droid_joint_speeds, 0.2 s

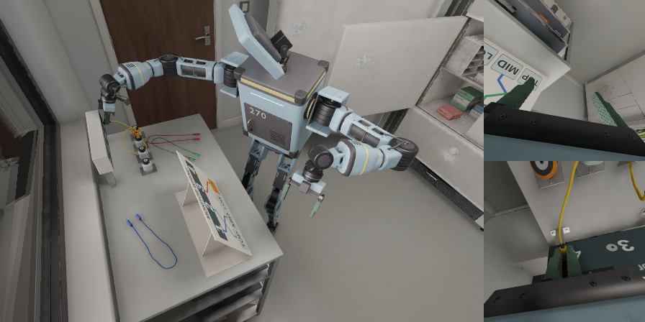R joints 107 73 -94 62 -96 70 -159, 514 -686 144, 30 -18 -94, 51 86 0, 11. L joints 119 75 -96 127 -102 78 -126, 441 339 199, 42 -1 -91, 1 100 -1, 110. Torso joints 488. Base. Camera 1050 454 1031, -59 -36 -73, -56 83 5

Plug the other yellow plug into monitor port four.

[0.00, -0.01, 0.00, -0.04, 0.02, 0.02, -0.02, 0.74, 0.00, -0.01, 0.00, 0.00, 0.00, 0.00, 0.01, 0.00, 0.000, 0.000, 0.000, 0.00]
